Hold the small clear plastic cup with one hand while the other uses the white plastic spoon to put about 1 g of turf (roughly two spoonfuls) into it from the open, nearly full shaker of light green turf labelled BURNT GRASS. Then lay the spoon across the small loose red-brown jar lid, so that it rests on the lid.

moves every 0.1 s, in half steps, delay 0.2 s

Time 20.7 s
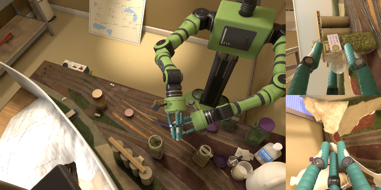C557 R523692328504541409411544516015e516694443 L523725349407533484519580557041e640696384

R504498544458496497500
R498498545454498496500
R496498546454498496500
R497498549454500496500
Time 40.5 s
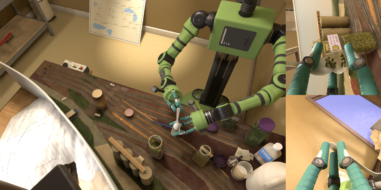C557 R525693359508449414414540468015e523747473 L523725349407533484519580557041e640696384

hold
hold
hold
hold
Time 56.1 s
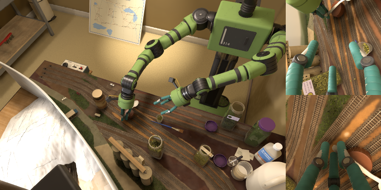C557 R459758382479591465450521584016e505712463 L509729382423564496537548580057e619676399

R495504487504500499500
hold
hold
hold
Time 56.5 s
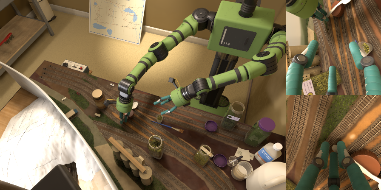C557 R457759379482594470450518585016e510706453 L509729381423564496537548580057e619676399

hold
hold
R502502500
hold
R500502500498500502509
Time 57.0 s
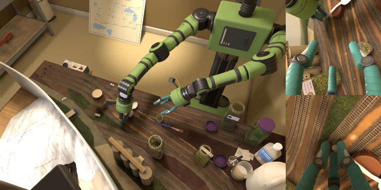C557 R457759379482594470450518585016e510705451 L509729381423564496537548580057e619676399

hold
R500502502500500500510
R500500500500500500509
hold
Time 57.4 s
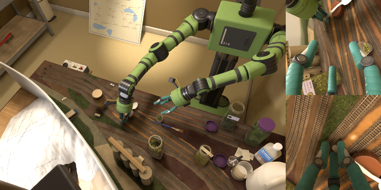C557 R457759379481593469450518585019e510707453 L509729381423564496537548580057e619676399

hold
R500500502500500500505
hold
hold
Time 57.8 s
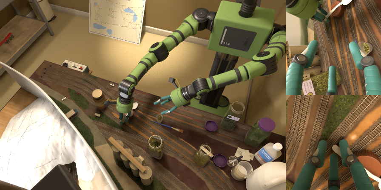C557 R458759379481593469450518585025e510707453 L509729381423564496537548580057e619676399

hold
R500500498
hold
hold
hold
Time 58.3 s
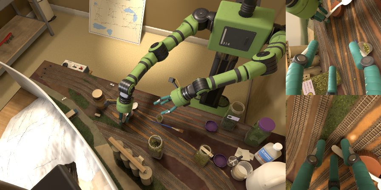C557 R457759379481593469450518585030e509707453 L509729381423564496537548580057e619676399

R500488502
R499472504500500500505
R502446509
R506422512500500500514
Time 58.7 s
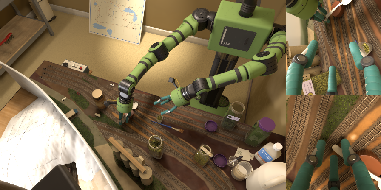C557 R457758379481593469450518585030e509707453 L509729381423564496537548580057e619676399

R510400521
R511388525500500500505
R511404525
R508430518
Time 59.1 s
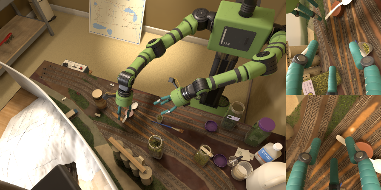C557 R458744381481593469450518585049e506704457 L509729381423564496537548580057e619676399

R506464510
hold
R500498500
hold
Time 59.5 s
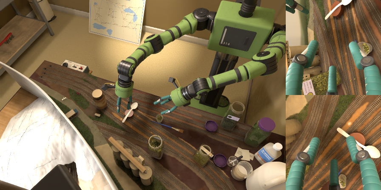C557 R460732384481593469450518585050e503699460 L509729382423564496537548580057e619676399

hold
hold
hold
hold
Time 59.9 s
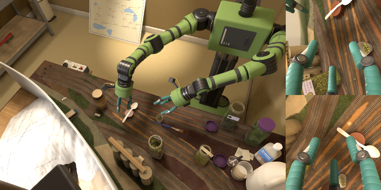C557 R460732385481593469450518585050e503699460 L509729381423564496537548580057e619676399

hold
hold
hold
hold
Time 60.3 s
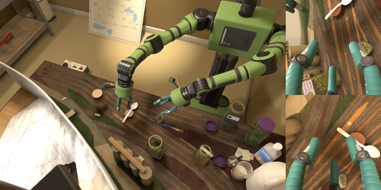C557 R460732384481593469450518585050e503699460 L509729381423564496537548580057e619676399

hold
hold
hold
hold
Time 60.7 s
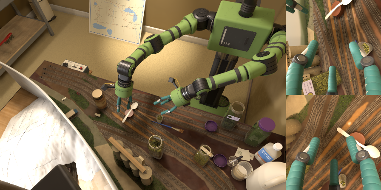C557 R460732384481593469450518585050e503699460 L509729381423564496537548580057e619676399

done
